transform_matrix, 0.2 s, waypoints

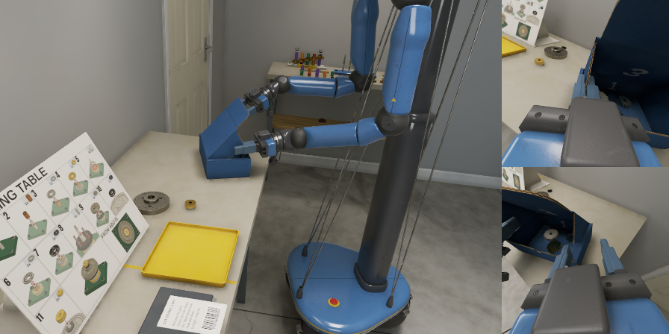R 511 -129 141, 80 43 -42, 53 -83 14, 56. L 518 120 102, 97 21 -13, 22 -97 5, 6. Base. Camera 590 1351 666, -9 -89 -45, -100 7 6
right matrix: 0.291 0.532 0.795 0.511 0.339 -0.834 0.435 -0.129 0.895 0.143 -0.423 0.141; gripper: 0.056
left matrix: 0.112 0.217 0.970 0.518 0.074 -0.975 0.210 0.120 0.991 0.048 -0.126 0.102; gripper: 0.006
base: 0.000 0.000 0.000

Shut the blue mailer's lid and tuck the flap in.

right matrix: 0.158 0.696 0.700 0.520 0.454 -0.681 0.575 -0.136 0.877 0.227 -0.424 0.166
left matrix: 0.112 0.218 0.969 0.519 0.074 -0.975 0.211 0.120 0.991 0.048 -0.125 0.102; gripper: 0.000
